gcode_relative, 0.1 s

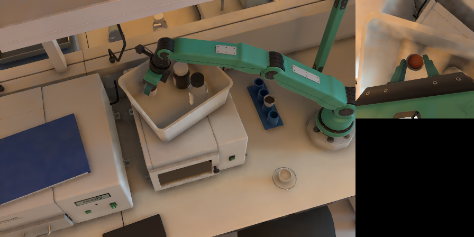R 645 -220 296, 32 -11 -94, -61 -79 -12, 44. Camera 681 640 1478, -7 -51 -86, -96 26 -8

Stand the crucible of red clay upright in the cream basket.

G91 G1 X0.2 Y0.1 Z-4.6 A0.0 B0.0 C0.0 S40.4
